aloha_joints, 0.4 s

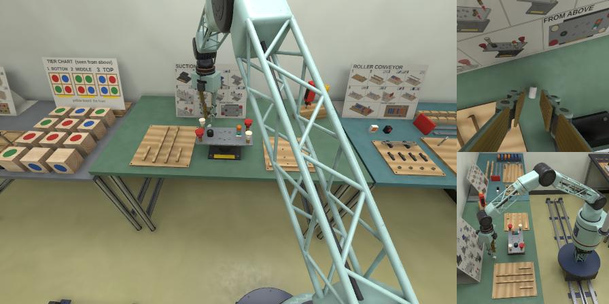R joints -22 54 69 2 60 -137, 912 364 65, -5 1 -100, -37 -93 1, 33. Torso joints 52. Camera 60 214 673, 69 3 -72, 5 -100 0
[-0.381, 0.935, 1.211, 0.032, 1.040, -2.398, 0.18, 0.052]

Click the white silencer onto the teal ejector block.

[-0.380, 0.939, 1.242, 0.036, 0.987, -2.400, 0.18, 0.052]
